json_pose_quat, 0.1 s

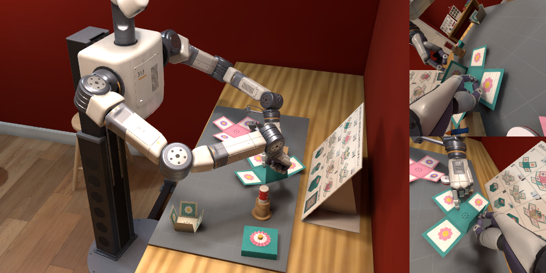R 574 65 86, -28 -9 -96, 42 88 -20, 0, tips 33 78 95, 29 110 121, 6 40 64, -10 38 58, -22 37 54. L 521 251 20, 21 3 -98, -20 98 -2, 0, tips 33 -78 94, 29 -111 121, 5 -40 64, -10 -38 58, -22 -37 55. Base. Camera 954 -1229 1123, -37 75 -55, 90 44 1
{"right": {"position": [0.574, 0.065, 0.086], "rotation": [0.125, -0.229, -0.962, 0.074], "gripper": 0.000, "thumb": [0.033, 0.078, 0.095], "index": [0.029, 0.110, 0.121], "middle": [0.006, 0.040, 0.064], "ring": [-0.010, 0.038, 0.058], "little": [-0.022, 0.037, 0.054]}, "left": {"position": [0.521, 0.251, 0.020], "rotation": [0.105, -0.102, 0.989, 0.003], "gripper": 0.000, "thumb": [0.033, -0.078, 0.094], "index": [0.029, -0.111, 0.121], "middle": [0.005, -0.040, 0.064], "ring": [-0.010, -0.038, 0.058], "little": [-0.022, -0.037, 0.055]}, "base": [0.000, 0.000, 0.000]}

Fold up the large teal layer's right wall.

{"right": {"position": [0.560, 0.083, 0.063], "rotation": [0.126, -0.229, -0.962, 0.074], "ring": [-0.010, 0.038, 0.059]}, "left": {"position": [0.521, 0.251, 0.017], "rotation": [0.104, -0.101, 0.989, 0.009], "thumb": [0.033, -0.079, 0.095], "index": [0.029, -0.108, 0.123], "ring": [-0.010, -0.037, 0.059]}}
